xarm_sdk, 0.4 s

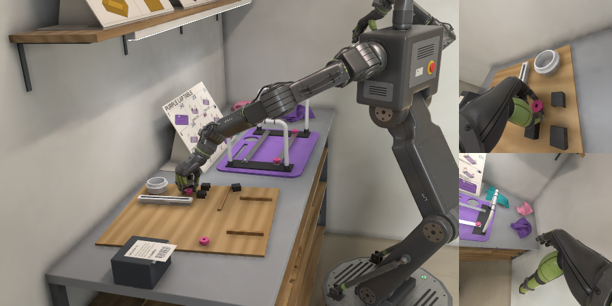R 353 -344 410, -1 0 -100, 100 -1 -1, 96, tips 15 -12 123, 21 106 124, 4 106 125, -13 107 122, -28 104 102. L 440 633 29, 0 0 -100, -43 -90 0, 13, tips 15 -27 124, 15 -66 125, 6 -44 68, -10 -40 60, -21 -40 54. Base. Camera -748 1549 742, 68 -64 -36, -70 -71 -5
right.set_servo_cartesian([353.2, -343.6, 410.5, -179.5, 0.1, 89.6])
right.set_gripper_position(850)
right.move_thumb(15.0, -12.1, 123.1)
right.move_index(21.1, 105.7, 124.2)
right.move_middle(4.0, 106.3, 125.3)
right.move_ring(-12.5, 106.7, 121.6)
right.move_little(-28.1, 104.4, 102.2)
left.set_servo_cartesian([440.5, 633.5, 29.4, 179.8, -0.1, -25.6])
left.set_gripper_position(117)
left.move_thumb(15.3, -26.9, 124.3)
left.move_index(15.1, -66.4, 125.5)
left.move_middle(6.4, -43.9, 67.6)
left.move_ring(-9.5, -39.7, 60.1)
left.move_little(-21.0, -39.7, 54.1)
base.move(0.0, 0.0, 0.0)

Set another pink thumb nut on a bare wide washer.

right.set_servo_cartesian([352.9, -343.6, 410.7, -179.6, 0.0, 89.6])
right.move_thumb(14.9, -12.0, 123.1)
right.move_index(21.1, 105.6, 124.3)
right.move_ring(-12.6, 106.7, 121.6)
left.set_servo_cartesian([455.6, 612.4, 71.5, 179.8, -0.1, -29.4])
left.set_gripper_position(0)
left.move_thumb(16.2, -39.3, 121.4)
left.move_index(16.7, -54.4, 122.4)
left.move_middle(6.4, -43.9, 62.7)
left.move_ring(-9.5, -40.7, 57.1)
left.move_little(-21.2, -40.9, 50.9)
